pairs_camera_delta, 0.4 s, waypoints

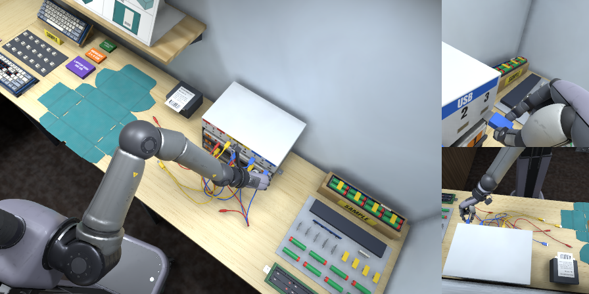R 147 97 1017, 31 -4 95, 89 36 -28, 5, tips 14 27 105, 13 50 106, 6 38 53, -8 36 47. Base. Camera 1130, 5 -45 -89

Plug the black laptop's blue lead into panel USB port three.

position x=+0 y=-4 z=-2 rotation rx=+0.4 ry=-2.0 rz=+7.9 grip=-5 thumb thumb_x=+0 thumb_y=+10 thumb_z=-3 index index_x=+1 index_y=-10 index_z=-3 middle middle_x=+0 middle_y=+0 middle_z=+0 ring ring_x=+0 ring_y=+0 ring_z=+0 | base forward=+0 left=+0 turn_left=+0.0
